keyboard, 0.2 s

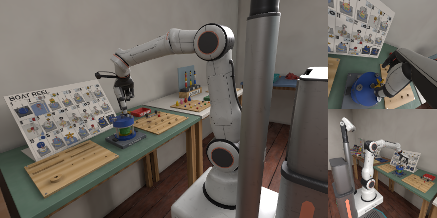R -247 275 924, 1 100 0, -33 0 94, 57, tips 16 10 176, 21 116 178, 9 62 105, -14 57 94, -30 55 84. Base. Camera 426, -2 30 95, 100 8 0

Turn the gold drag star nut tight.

> d4 s3 x17 thumb 2 2 0
